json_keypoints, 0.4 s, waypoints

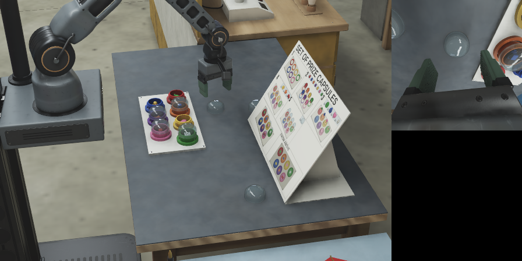R 538 107 73, 0 0 -100, -93 -36 -1, 75. Base. Camera 245 -1666 1084, 11 83 -55, 99 -14 -2
{"arm": {"points": [537.6, 106.9, 193.4, 582.4, 124.2, 73.7, 493.9, 90.2, 73.2]}, "base": [0.0, 0.0, 0.000]}

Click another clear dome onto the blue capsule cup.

{"arm": {"points": [537.8, 108.8, 133.3, 582.8, 126.1, 13.6, 494.3, 92.3, 13.0]}, "base": [0.1, 0.0, 0.000]}
